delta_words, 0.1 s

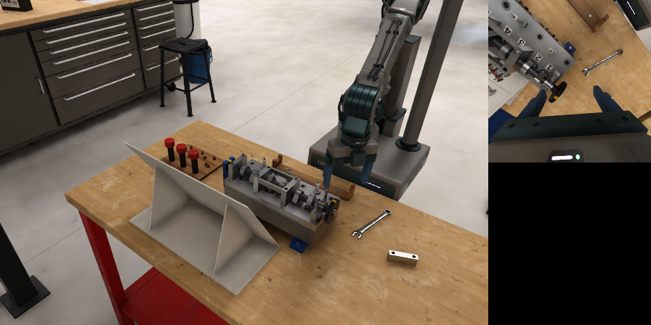R 262 581 733, 0 100 0, 98 0 18, 92. Base. Camera 783, 0 58 81, 100 0 0

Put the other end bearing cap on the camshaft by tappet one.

R right 47 down 5 near 28 cw 7 B500500500
